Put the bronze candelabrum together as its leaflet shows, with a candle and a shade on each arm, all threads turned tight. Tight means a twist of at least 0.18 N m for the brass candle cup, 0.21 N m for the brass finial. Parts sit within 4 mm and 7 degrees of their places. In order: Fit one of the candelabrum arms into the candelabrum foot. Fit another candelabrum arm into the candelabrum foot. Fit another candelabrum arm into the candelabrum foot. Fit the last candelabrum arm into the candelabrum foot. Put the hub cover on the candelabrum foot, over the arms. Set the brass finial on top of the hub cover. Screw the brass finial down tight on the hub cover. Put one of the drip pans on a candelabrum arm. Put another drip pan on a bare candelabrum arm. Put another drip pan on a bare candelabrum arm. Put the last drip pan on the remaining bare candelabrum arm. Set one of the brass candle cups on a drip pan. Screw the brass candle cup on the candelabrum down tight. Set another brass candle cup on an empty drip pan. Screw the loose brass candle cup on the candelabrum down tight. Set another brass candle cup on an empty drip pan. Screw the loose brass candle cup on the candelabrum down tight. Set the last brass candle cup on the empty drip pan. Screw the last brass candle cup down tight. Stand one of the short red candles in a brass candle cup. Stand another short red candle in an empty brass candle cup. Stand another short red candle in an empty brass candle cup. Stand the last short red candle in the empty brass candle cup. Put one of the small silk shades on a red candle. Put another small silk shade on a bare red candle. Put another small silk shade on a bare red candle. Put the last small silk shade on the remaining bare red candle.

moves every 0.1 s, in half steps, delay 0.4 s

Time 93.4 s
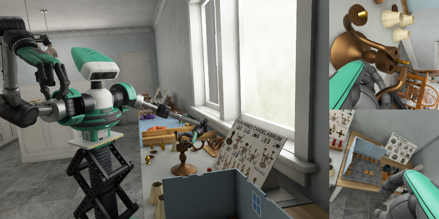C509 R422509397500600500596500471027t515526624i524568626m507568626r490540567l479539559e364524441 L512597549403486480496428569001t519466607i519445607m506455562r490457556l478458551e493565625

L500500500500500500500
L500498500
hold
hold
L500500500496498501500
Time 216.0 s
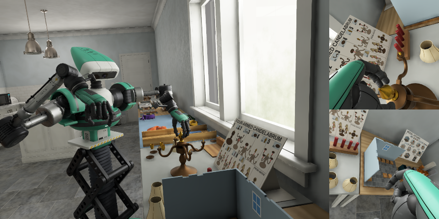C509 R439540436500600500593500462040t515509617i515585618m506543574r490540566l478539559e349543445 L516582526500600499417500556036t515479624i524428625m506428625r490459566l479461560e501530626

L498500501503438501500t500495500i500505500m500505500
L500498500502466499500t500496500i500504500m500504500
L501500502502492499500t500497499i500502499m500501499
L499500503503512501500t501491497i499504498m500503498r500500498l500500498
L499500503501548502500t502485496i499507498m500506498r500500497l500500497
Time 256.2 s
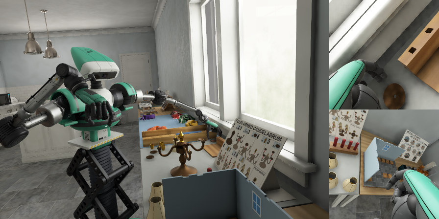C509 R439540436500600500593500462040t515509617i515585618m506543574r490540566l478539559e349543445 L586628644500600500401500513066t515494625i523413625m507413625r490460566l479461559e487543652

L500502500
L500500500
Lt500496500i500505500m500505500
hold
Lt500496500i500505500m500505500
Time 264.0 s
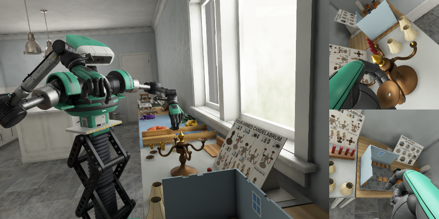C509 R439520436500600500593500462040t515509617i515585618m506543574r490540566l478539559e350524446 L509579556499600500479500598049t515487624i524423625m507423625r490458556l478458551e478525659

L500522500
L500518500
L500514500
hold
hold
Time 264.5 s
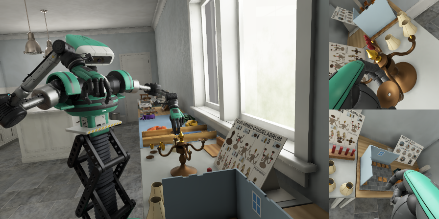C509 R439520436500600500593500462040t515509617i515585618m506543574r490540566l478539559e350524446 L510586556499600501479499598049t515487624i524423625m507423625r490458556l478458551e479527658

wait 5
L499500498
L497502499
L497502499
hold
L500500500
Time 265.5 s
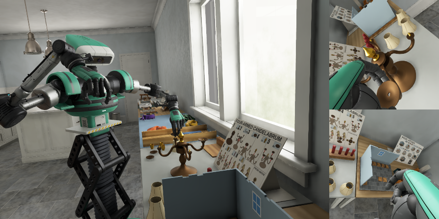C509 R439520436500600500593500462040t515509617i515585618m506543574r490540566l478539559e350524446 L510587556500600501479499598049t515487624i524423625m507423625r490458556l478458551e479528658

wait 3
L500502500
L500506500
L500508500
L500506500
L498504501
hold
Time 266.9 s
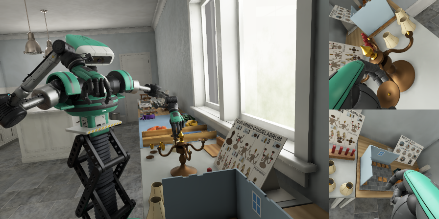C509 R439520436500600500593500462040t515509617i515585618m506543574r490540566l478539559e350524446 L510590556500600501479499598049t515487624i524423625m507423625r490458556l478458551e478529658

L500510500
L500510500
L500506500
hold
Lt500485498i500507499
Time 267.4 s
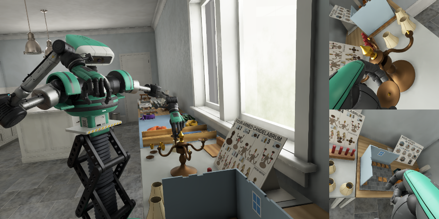C509 R439520436500600500593500462040t515509617i515585618m506543574r490540566l478539559e350524446 L510591556500600501479499598049t516487624i524423625m506423625r490457556l478458551e478529657

hold
hold
hold
hold
L500502500
hold
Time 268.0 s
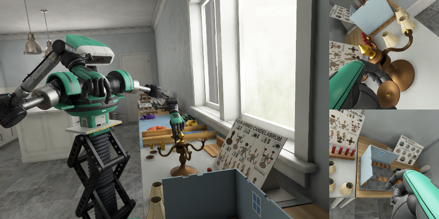C509 R439520436500600500593500462040t515509617i515585618m506543574r490540566l478539559e350524446 L510592556500600501479499598049t515487624i524423625m506423625r490457556l478458551e478530657

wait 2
Lt500492500i499503500m500504500
Lt501500500i500501500m500501500
Lt500501500i500499500m500499500
Lt500501500i500498500m500498500
Lt500501500i500498500m500497500
Lt500502500i500497500m500497500
Lt500506500i500492500m500492500r500502503l500501501
Lt500504500r500503504l501502505
Lr500502507l500501504
Ll500501503
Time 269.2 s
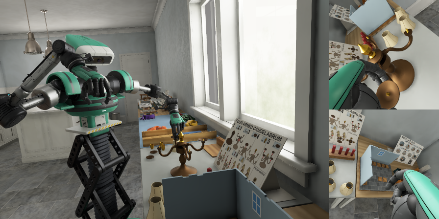C509 R439520436500600500593500462040t515509617i515585618m506543574r490540566l478539559e350524446 L510592556499600501479499598054t515490624i524421625m506421625r490457556l478458551e478530657

L500490500r500500504l500500502
L500474500m501499500
L498462501r500500502l500500502
L494456502
L488456508500502500500l500500502
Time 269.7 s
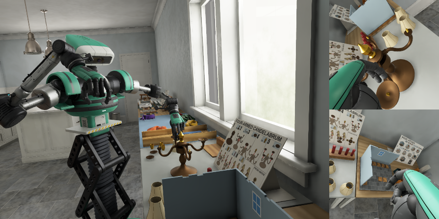C509 R439520436500600500593500462040t515509617i515585618m506543574r490540566l478539559e350524446 L510592556499600501479499598066t515494624i524413625m506413625r490460563l478460556e478530657

L477458515500506500500l501500501
L459466529500510500500l501500501
L438476543500514500500
L426500551500520500500
L423532553498524501500
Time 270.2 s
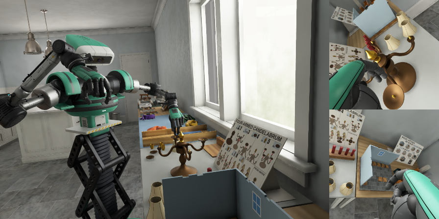C509 R439520436500600500593500462040t515509617i515585618m506543574r490540566l478539559e350524446 L508582557500600501480499598066t515494624i524413625m507413625r490460566l478460559e478524660

L428562550498526501500
L434578546498526501500
L438586541501526502500
L441588541501524502500
L441586541500522500500
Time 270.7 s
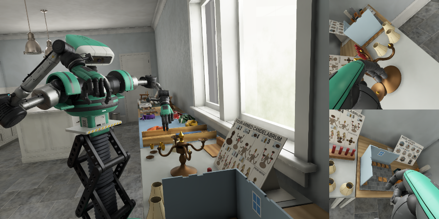C509 R439520436500600500593500462040t515509617i515585618m506543574r490540566l478539559e350524446 L491583568501600500496500600066t515494624i524413625m507413625r490460566l479460559e469507669

L441584541500522500500
L445574536500522500500
L455562530498520501500
L467550522498514501500
L479546516
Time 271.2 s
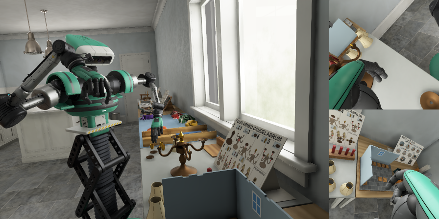C509 R439520436500600500593500462040t515509617i515585618m506543574r490540566l478539559e350524446 L475605579500600500518500598066t515494624i524413625m507413625r490460566l479460559e469509669

L488540510502502499500
L493534504
L498522501
L500510500
hold
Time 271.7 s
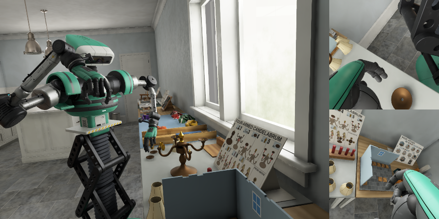C509 R439520436500600500593500462040t515509617i515585618m506543574r490540566l478539559e350524446 L466620585500600499530501595066t515494624i524413625m507413625r490460566l479460559e469516669

hold
hold
hold
hold
L502498499
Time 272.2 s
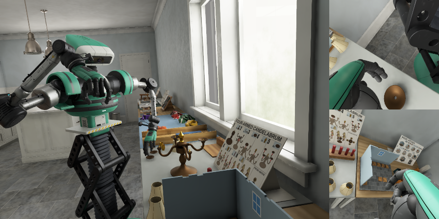C509 R439520436500600500593500462040t515509617i515585618m506543574r490540566l478539559e350524446 L465624585500600500530500595066t515494624i524413625m507413625r490460566l479460559e469519668

hold
L502498499
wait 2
L501514502
L504530502
L501534502
L501528502
L501522502
L500518500
L498512501
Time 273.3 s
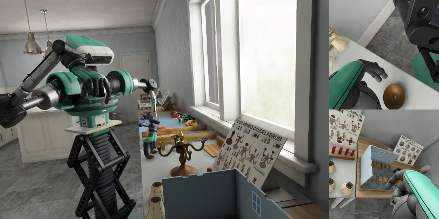C509 R439520436500600500593500462040t515509617i515585618m506543574r490540566l478539559e350524446 L466628585500600500530500595066t515494624i524413625m507413625r490460566l479460559e470522668

hold
L500500500
Lt500497500i500503500m500503500
Lt500495500i500506500m500505500
Lt500495500m500505500
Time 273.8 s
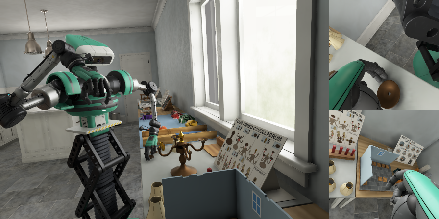C509 R439520436500600500593500462040t515509617i515585618m506543574r490540566l478539559e350524446 L466633586500600500530500595066t515494624i524413625m507413625r490460566l479460559e470525667

Lt499495500i500505500m500505500
Lt499496500i500505500m500505500
Lt500496500i500505500m500505500
Lt500501500i499500500m500505500
Lt501500500i499500500m499500500
Lt501493500i499503500m500501500r500500499
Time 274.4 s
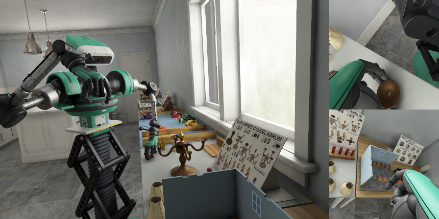C509 R439520436500600500593500462040t515509617i515585618m506543574r490540566l478539559e350524446 L466633585500600500530500595053t515488624i524420625m507419625r490460566l479460559e470525667

Lt501487499i500506500m500504499r500500497l500500498
Lt500484498i500508499m500507498
Lt500486498r500500497l501500497
Lt501485498i499510498m500508498r500500497
Li499509499r500500497l501499498
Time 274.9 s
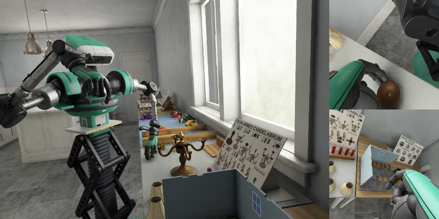C509 R439520436500600500593500462040t515509617i515585618m506543574r490540566l478539559e350524446 L466633585500600500530500595050t515487625i523422625m506422625r490460565l479460559e470525667

Lr500500497l500500498
L500496500
L500482500r500499497l500500498
L500468500
L501458494
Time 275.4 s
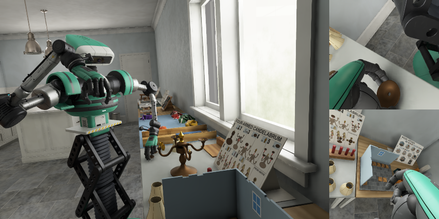C509 R439520436500600500593500462040t515509617i515585618m506543574r490540566l478539559e350524446 L466633585500600500530500595048t515486624i524423625m506423625r490460560l479460555e470525667

L502456489r499499498l500499498
L507460478500498500500
L509462470498496501500
L514458452498494501500r500498499l500499499
L517452439501494502500
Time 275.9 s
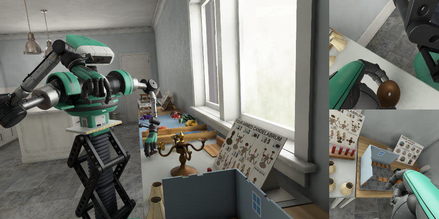C509 R439520436500600500593500462040t515509617i515585618m506543574r490540566l478539559e350524446 L466625584500600500530500595048t515486624i524423625m506423625r490459557l479460552e470520668

L522444424501492502500
L524438417500492500500
L525436414500490500500
L524434413500490500500e527546458
L526434411500490500500
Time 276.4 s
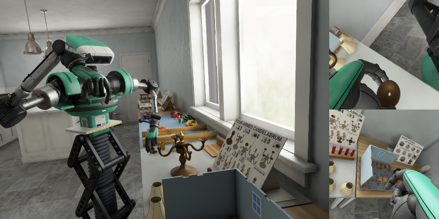C509 R439520436500600500593500462040t515509617i515585618m506543574r490540566l478539559e350524446 L470613571499600500525500597048t515486624i524423625m506423625r490457555l478458551e471523666

L526434411500490500500
L526434411500490500500
L527434413500490500500
L525434414498490501500
L523436415498492501500t503485498m500507499
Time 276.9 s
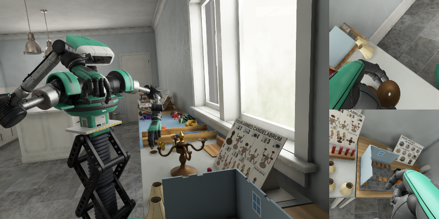C509 R439520436500600500593500462040t515509617i515585618m506543574r490540566l478539559e350524446 L477596549499600501517500599048t515486624i524423625m506423625r490457555l478458550e478535655

L522442421500492500500
L520450432500492500500
L515470447500494500500
L511492462499496498500
L506512480
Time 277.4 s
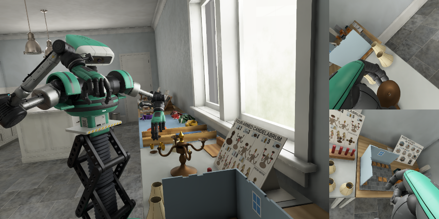C509 R439520436500600500593500462040t515509617i515585618m506543574r490540566l478539559e350524446 L484580527498600501508500600048t516486624i524423625m506423625r490457555l478458550e487544634

L501520494
L501516502t500485498
hold
hold
hold
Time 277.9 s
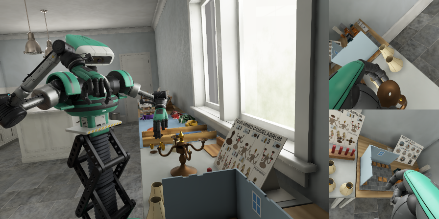C509 R439520436500600500593500462040t515509617i515585618m506543574r490540566l478539559e350524446 L486578518498600500505500600048t516486624i524422625m506424625r490457555l478458550e489546625

hold
L498500501
hold
L498500501501500502500
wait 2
L500508500
L501516502497500499500
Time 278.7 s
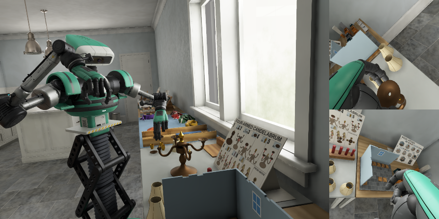C509 R439520436500600500593500462040t515509617i515585618m506543574r490540566l478539559e350524446 L486579518499600500505500600048t516486624i524423625m506423625r490457555l478458550e488546625

L501524502
L501524502498500501500
L500522500498500501500
L500518500
L500516500
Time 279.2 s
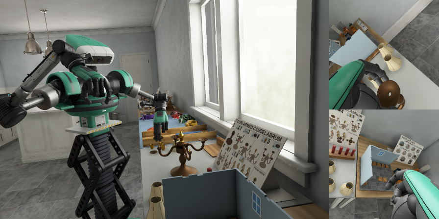C509 R439520436500600500593500462040t515509617i515585618m506543574r490540566l478539559e350524446 L486582518498600500505500600048t516486624i524423625m506423625r490457555l478458550e488547626

L500512500
L500506500
hold
hold
hold
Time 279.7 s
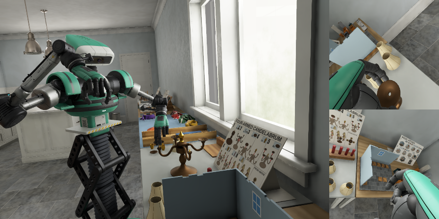C509 R439520436500600500593500462040t515509617i515585618m506543574r490540566l478539559e350524446 L486587518497600499505501600048t516486624i524423625m506423625r490457555l478458550e487549627

L500500500
L501502502
L501506502
L500506500
L500506500
L500506500
hold
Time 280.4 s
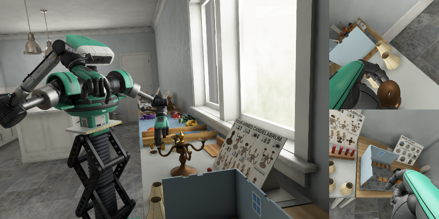C509 R439520436500600500593500462040t515509617i515585618m506543574r490540566l478539559e350524446 L487588518498600499505501600048t516486624i524423625m506423625r490457555l478458550e486549627

hold
Lt499485498
hold
hold
L498502501
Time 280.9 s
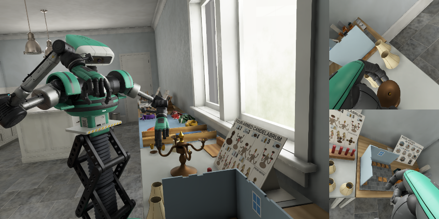C509 R439520436500600500593500462040t515509617i515585618m506543574r490540566l478539559e350524446 L487589518498600499505501600048t516486624i524423625m506423625r490457555l478458550e486549627

L498506501
L498512501t502485498
L498512501
L500508500
L500502500
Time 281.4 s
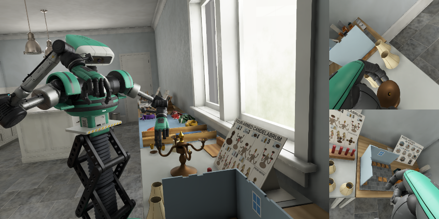C509 R439520436500600500593500462040t515509617i515585618m506543574r490540566l478539559e350524446 L487590518498600499505501600048t514486624i524423625m507423625r490457555l478458550e486550627

hold
hold
Lt502488499i499507499m500505499
Lt500496500i500502500m500502500
Lt500501500i500499500m500499500
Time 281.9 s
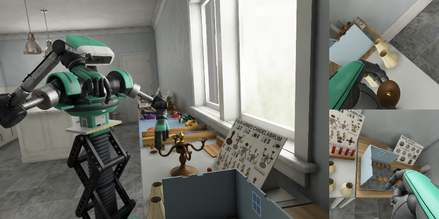C509 R439520436500600500593500462040t515509617i515585618m506543574r490540566l478539559e350524446 L486592519498600499505501600048t514486624i524423625m507423625r490457555l478458550e485550627

Lt500501500i500499500m500499500
Lt500501500i500498500m500498500
Lt500502500i500498500m500498500
Lt500505500i500494500m500493500r500501501l500501501
Lt500506500i500492500m500492500r500501502l501503503
Lt500504500r500501505l500501504
Li499498500r500501504l501502504
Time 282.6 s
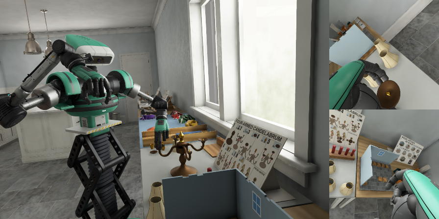C509 R439520436500600500593500462040t515509617i515585618m506543574r490540566l478539559e350524446 L486592519498600499505501600053t515489625i524420626m507421626r490457555l478458550e485550627

L500496500r500501506l501501505
L500484500r500501505
L500468500r500501504l500499503
L499458503r500500502l500500502
L498458508
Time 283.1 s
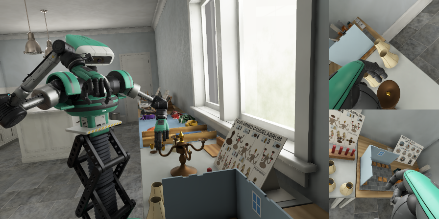C509 R439520436500600500593500462040t515509617i515585618m506543574r490540566l478539559e350524446 L486592519498600499505501600066t515494625i524413626m507413626r490459561l479461556e486550627

L495468522499504498500r500500501e508478519
L494482538502510499500
L491496556502514499500
L488504573500516500500
L483510590500518500500
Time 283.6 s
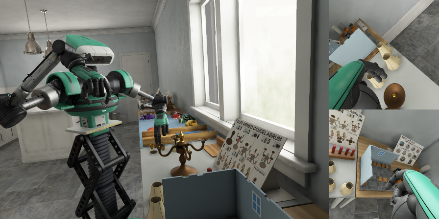C509 R439520436500600500593500462040t515509617i515585618m506543574r490540566l478539559e350524446 L486583520498600498506502600066t514494624i523413626m507413626r490459566l479461560e487547629

L483512602500522500500
L482512607500524500500
L483512609501524502500
L481512610501524502500
L483514609500524500500
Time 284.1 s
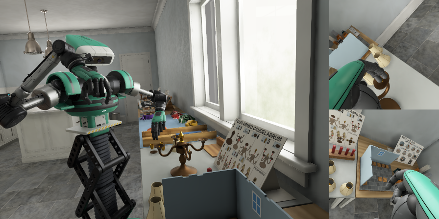C509 R439520436500600500593500462040t515509617i515585618m506543574r490540566l478539559e350524446 L482584540499600499521501598066t515494624i523413626m507413626r490460566l479461560e483538648

L482518607502528499500
L484526606503530501500
L483538602501528502500
L485552598500524500500
L487564590502522499500
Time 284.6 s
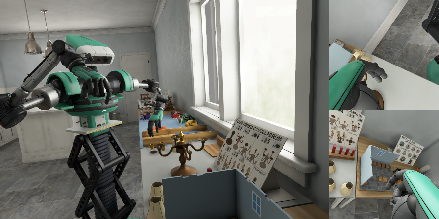C509 R439520436500600500593500462040t515509617i515585618m506543574r490540566l478539559e350524446 L477587569500600499543501590066t515494624i523413626m507413626r490460566l479461560e472514667

L487572583502522499500
L487576578500522500500
L488576573500522500500
L489566560502522499500
L492554546502520499500
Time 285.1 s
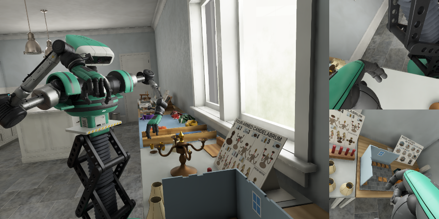C509 R439520436500600500593500462040t515509617i515585618m506543574r490540566l478539559e350524446 L473601593500600500561500579066t515494624i523413626m507413626r490460566l479461560e466502670

L494544535502512499500
L497540524
L498536511
L499530503500500500500
L500516500
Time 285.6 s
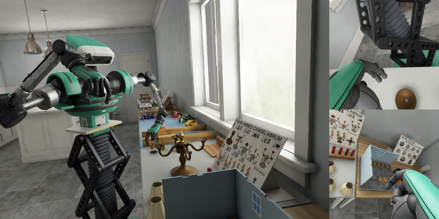C509 R439520436500600500593500462040t515509617i515585618m506543574r490540566l478539559e350524446 L471618607500600500574500568066t515494624i523413626m507413626r490460566l479461560e467507670

hold
hold
L502514499
L503528498
L502532499
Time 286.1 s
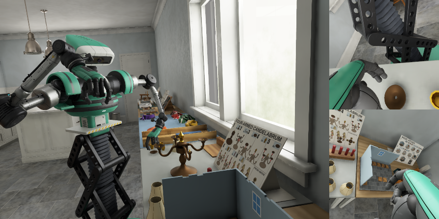C509 R439520436500600500593500462040t515509617i515585618m506543574r490540566l478539559e350524446 L470624609500600500574500567066t515494624i523413626m507413626r490460566l479461560e468511670

L500528500
L500524500
L500518500
hold
L500502500
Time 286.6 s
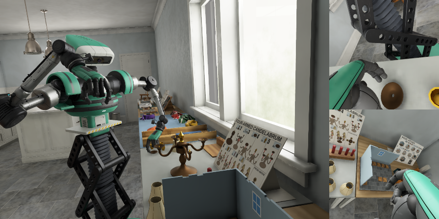C509 R439520436500600500593500462040t515509617i515585618m506543574r490540566l478539559e350524446 L471630608500600500574500568066t515494624i523413626m507413626r490460566l479461560e469516669

hold
Lt500496500i500504500m500505500
hold
Lt500496500i500504500m500505500
Lt500496500i500504500m500505500
Lt500496500i500504500m500506500
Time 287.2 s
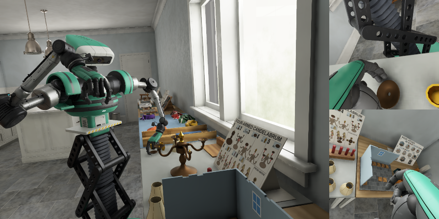C509 R439520436500600500593500462040t515509617i515585618m506543574r490540566l478539559e350524446 L471632608500600500574500567065t515494625i523414626m507414626r490460566l479461560e470518668

Lt500496500i500504500m500506500
Lt500496500i500505500m500502500
Lt500501500i500505500
Lt500499500i500501500m500502499
Lt501493499i500502499m500505498r500500499l500500499
